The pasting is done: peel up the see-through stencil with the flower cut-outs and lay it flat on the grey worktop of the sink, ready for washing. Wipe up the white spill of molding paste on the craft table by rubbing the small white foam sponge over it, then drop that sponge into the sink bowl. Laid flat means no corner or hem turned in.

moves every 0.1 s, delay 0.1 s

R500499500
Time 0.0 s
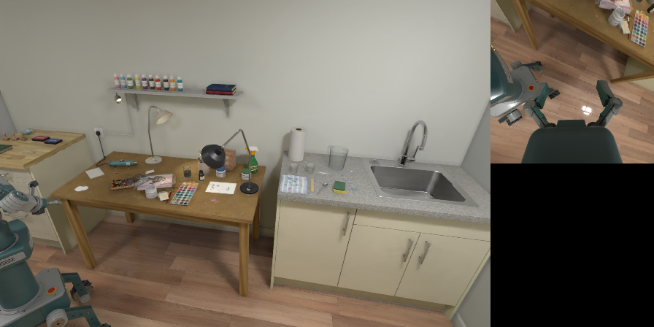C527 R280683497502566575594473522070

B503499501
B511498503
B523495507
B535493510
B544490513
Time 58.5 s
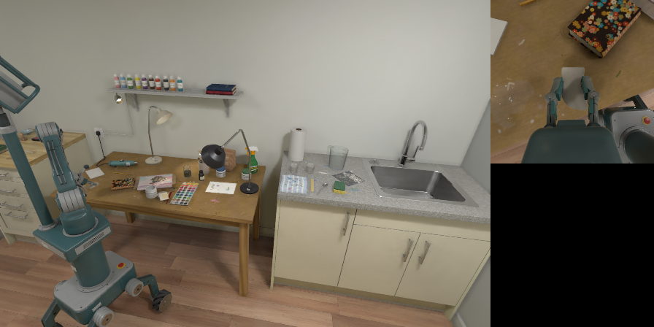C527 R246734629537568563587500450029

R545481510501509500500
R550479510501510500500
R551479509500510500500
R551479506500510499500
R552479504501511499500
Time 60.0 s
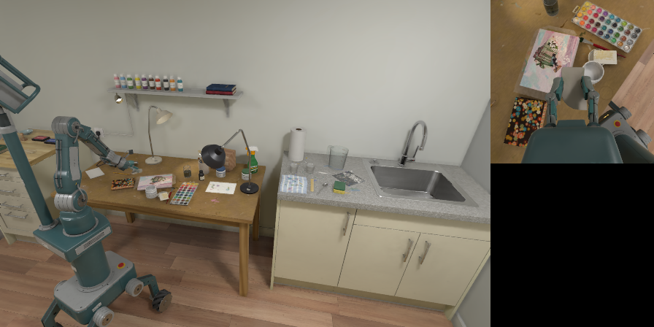C527 R327706628566567535547500412029

R548486474500511499500
R546486472501511499500
R545487470501511499500
R544488468500511500500
R542489465500511500500
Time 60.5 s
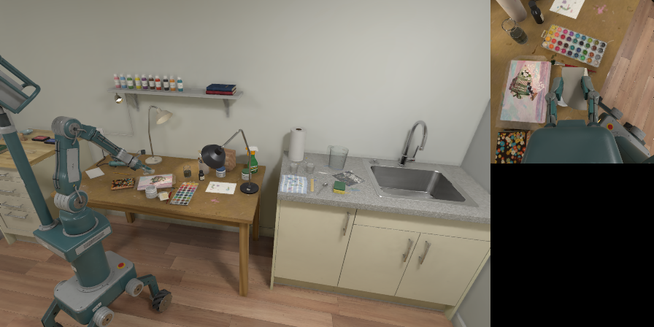C527 R352700614572566521528501404029

R541489463500511499500
R539490461500511499500
R536490459500511499500
R534491456500511499500
R532492455499511499500
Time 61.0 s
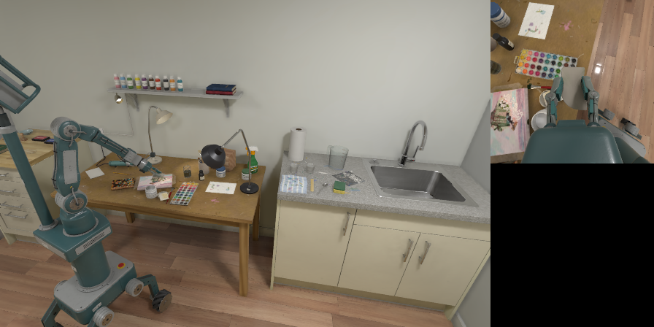C527 R373695594575566507508501400029

R530493453499511499500
R528494452500511499500
R525494450500511500500
R522495449500511500500
R519495448500511499500
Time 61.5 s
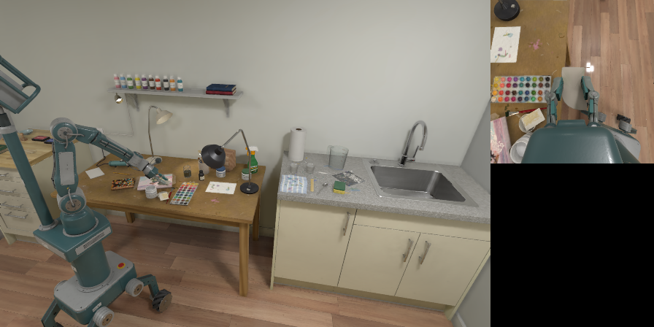C527 R389693568575565492489501401029

R517496448499511499500
R515497448499511499500
R512497450500510500500
R508498459500508500500
R506498470499506499500
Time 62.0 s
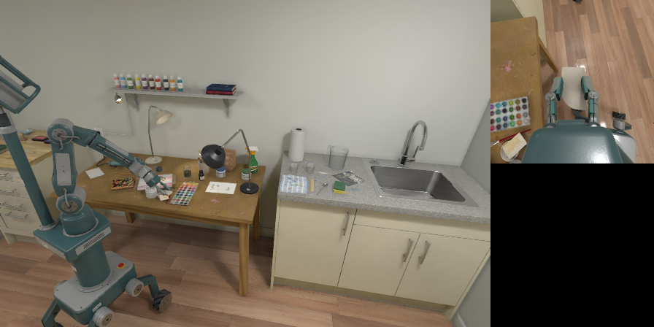C527 R397691543573565478471501404029

R503499485499504500500
R501499495500502500500
hold
hold
hold
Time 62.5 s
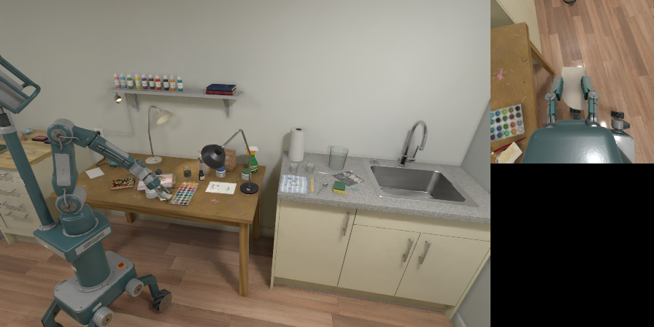C527 R398692539572564475468500405029

hold
hold
R499499500
hold
R499498500
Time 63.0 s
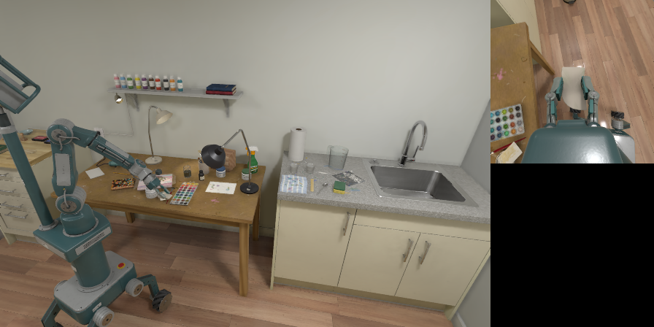C527 R398692539572564475468500405029

hold
hold
hold
B500497501
B500494502
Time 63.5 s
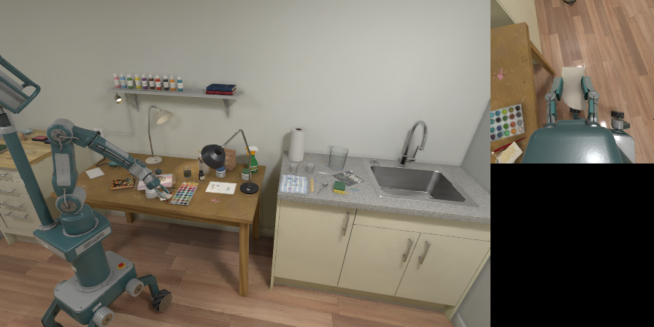C527 R398691539573564475468500405029

B500489503
B499485504
B499482504
B499479505
B500476507
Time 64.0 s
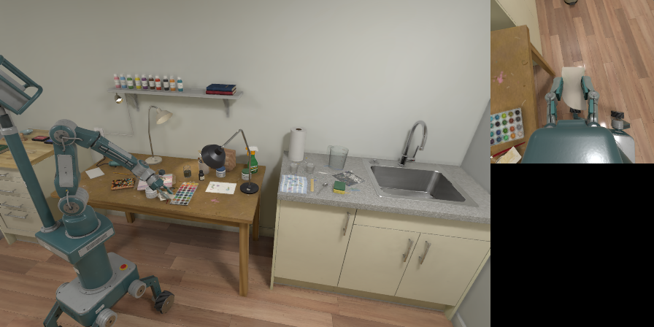C527 R405691537573564476469500405029

B499472508
B499469508
B499466509
B499463510
B499459511
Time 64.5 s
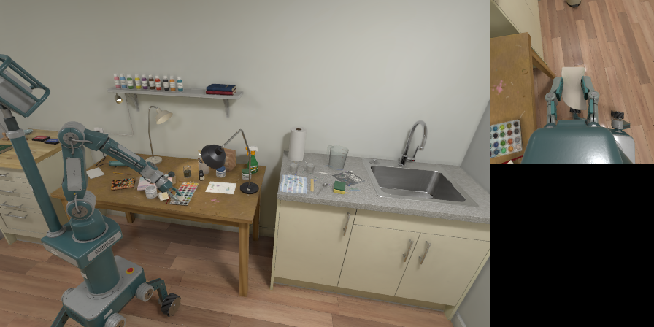C527 R419691533574564479472500404029

B499456512
B499453513
B499451514
B499448514
B499445515
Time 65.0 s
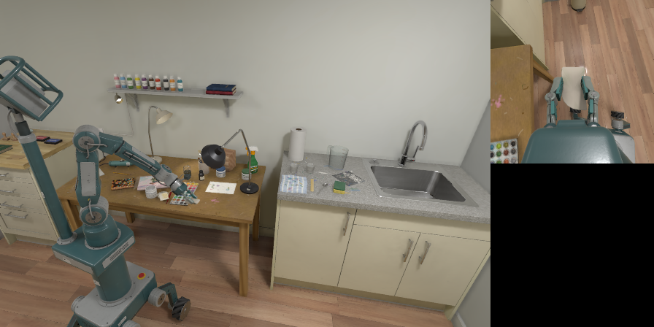C527 R441691528575564482477500403029

B499443516
B499441516
B499438517
B499436518
B498434518
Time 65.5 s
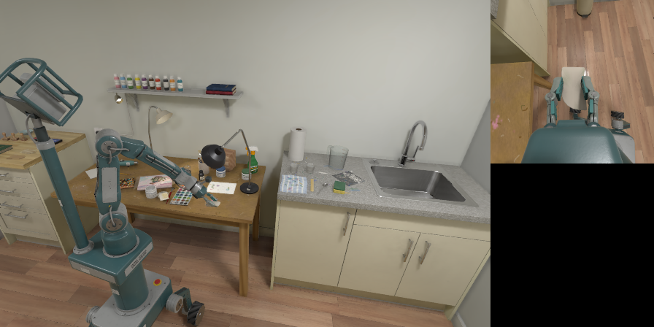C527 R469691523575564487483500401029

B498432518
B499430519
B499429519
B499428520
B499427520
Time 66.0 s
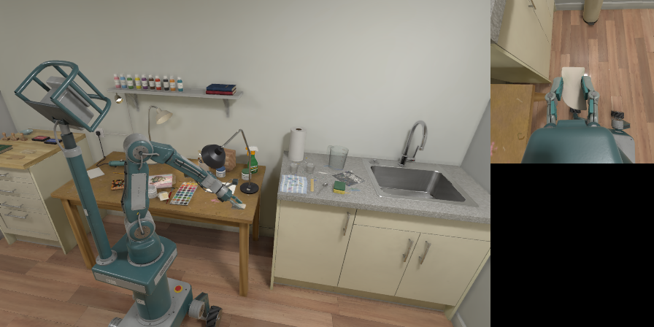C527 R502691520576564492490500400029

B499425520
B499424520
B499423521
B499423521
B498423521
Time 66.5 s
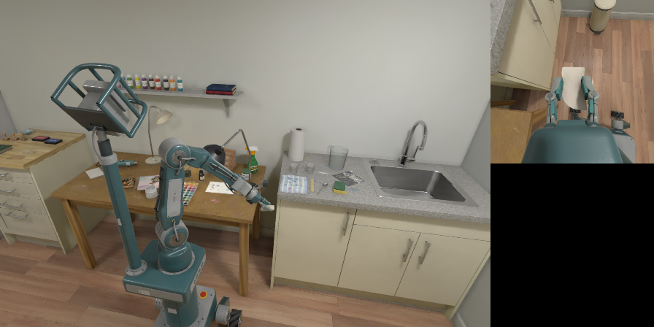C527 R537691519577564498498500400029

B498423521
B499422522
B499422522
B499423521
B499423520
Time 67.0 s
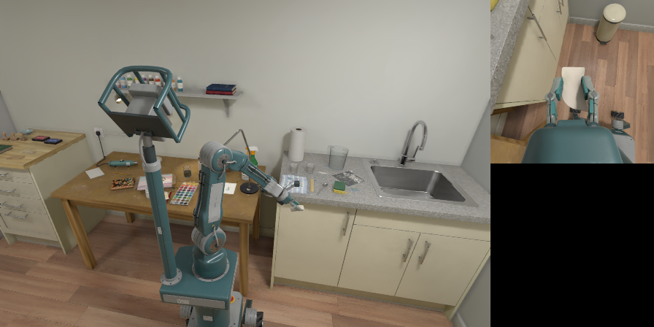C527 R574691521576564505506500400029

B499423521
B499424521
B499426520
B499427520
B498428520
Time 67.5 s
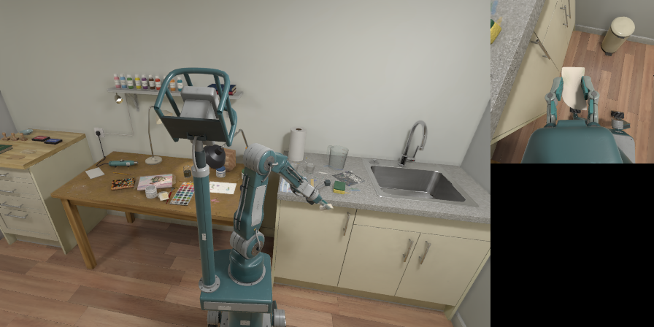C527 R609691525576564510513500401029

B498429520
B499430519
B499432518
B499433518
B499436518
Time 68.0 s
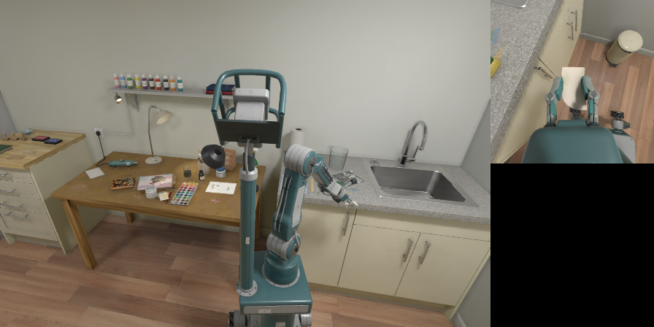C527 R641691532575564516520500402029

B499438517
B499440516
B498442515
B499445515
B499448515
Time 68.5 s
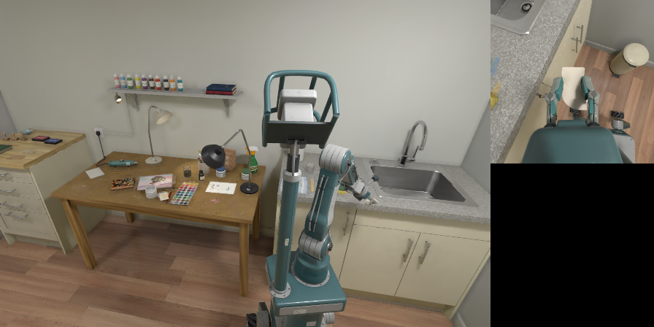C527 R669692539574564520526500404029

B499451514
B499453513
B499456512
B499459511
B499462510
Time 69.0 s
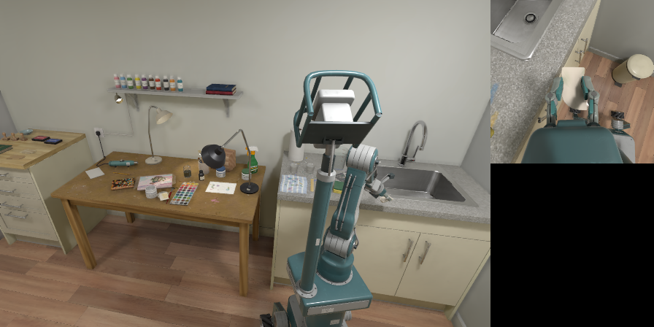C527 R689692546573565524531500405029

B499465509
B499468509
B499472508
B499475507
B499479506
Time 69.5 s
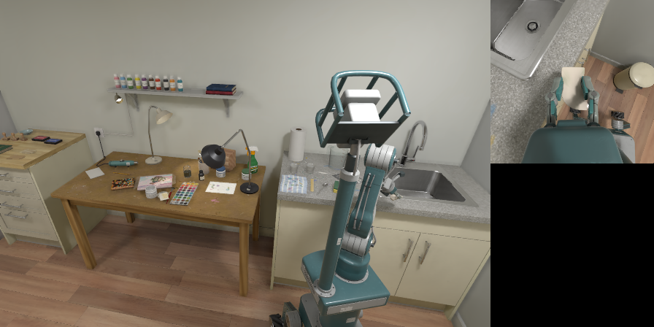C527 R702692551572565526534500406029

B499482505
B500486504
B500489503
B500493502
B500496501
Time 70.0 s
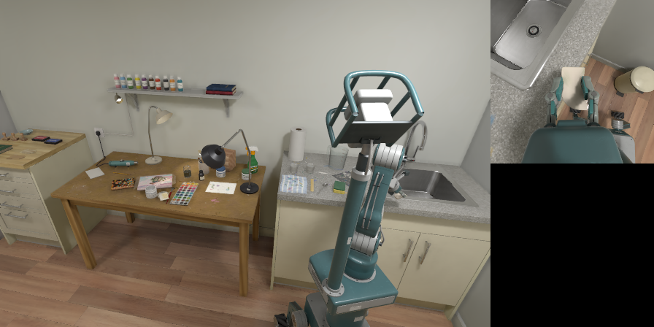C527 R708692554572565527535500406029

hold
hold
R500499501
R506499510
R512499521500499500500
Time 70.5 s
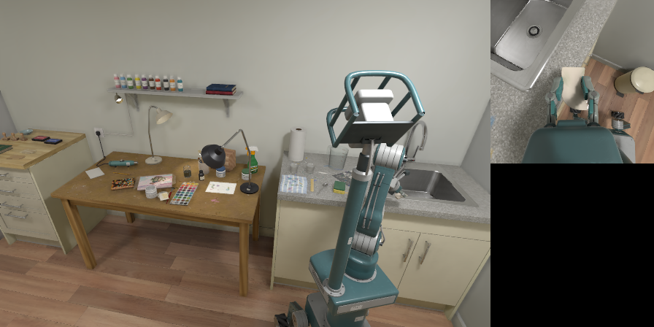C527 R709692555572564527535500406029

R518500532500498501500
R523500540500497501500
R526501545500497500500
R526501546500497500500
R526502546500497500500
